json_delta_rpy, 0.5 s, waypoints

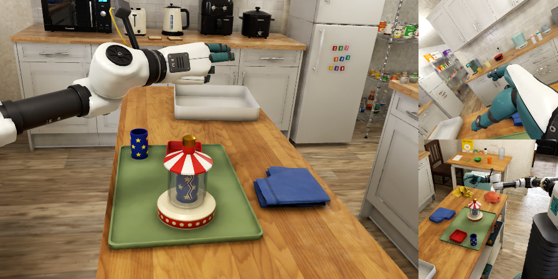R 564 -466 375, 78 58 -23, 62 -75 24, 96, tips 15 -11 123, 24 103 125, 6 105 125, -10 40 66, -22 39 60. Base. Camera 83 -1068 535, 59 69 -41, 77 -63 6

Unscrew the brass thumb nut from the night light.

{"arm": {"position": {"x": 10.1, "y": -26.2, "z": -8.3}, "rotation": {"roll": -14.7, "pitch": 8.1, "yaw": -8.5}, "grip": 0.56, "thumb": {"thumb_x": -0.1, "thumb_y": 25.6, "thumb_z": 0.9}, "index": {"index_x": -0.1, "index_y": -20.3, "index_z": 0.3}, "middle": {"middle_x": 0.0, "middle_y": -24.1, "middle_z": 0.0}, "ring": {"ring_x": -0.1, "ring_y": 0.1, "ring_z": 0.0}, "little": {"little_x": 0.3, "little_y": 0.0, "little_z": -0.2}}, "base": {"forward": 0.0, "left": -0.2, "turn_left": 0.0}}
